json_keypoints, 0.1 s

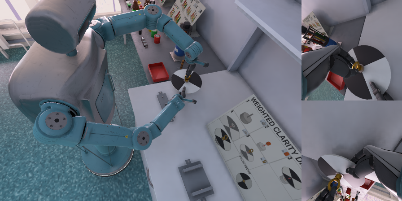R 556 200 51, 30 95 1, 0 1 -100, 0, tips 15 36 123, 21 49 124, 4 50 124. L 572 270 114, -8 -23 -97, -30 -92 24, 15, tips 15 -31 125, 21 -62 126, 4 -61 125. Base. Camera 346 -426 825, 1 56 -83, 100 7 5
{"right": {"points": [519.9, 85.4, 50.1, 555.6, 199.9, 60.9, 555.6, 200.1, 41.0], "thumb": [15.2, 36.0, 122.9], "index": [21.1, 49.1, 124.3], "middle": [4.2, 50.4, 124.2]}, "left": {"points": [581.4, 297.6, 230.4, 566.8, 253.8, 118.3, 577.5, 286.2, 109.7], "thumb": [15.3, -31.3, 124.9], "index": [21.1, -62.0, 125.7], "middle": [4.0, -61.1, 125.2]}, "base": [0.0, 0.0, 0.000]}

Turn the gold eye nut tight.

{"right": {"points": [520.5, 85.3, 49.9, 556.3, 199.7, 60.7, 556.2, 199.9, 40.7], "thumb": [19.4, 67.0, 107.9], "index": [18.3, 24.4, 109.5], "middle": [4.9, 41.5, 119.2]}, "left": {"points": [595.5, 289.9, 230.4, 561.1, 259.9, 118.1, 585.9, 281.6, 109.9], "thumb": [15.1, -32.0, 124.7], "index": [21.3, -61.3, 125.6], "middle": [4.0, -61.3, 125.2]}, "base": [-0.1, 0.0, 0.000]}
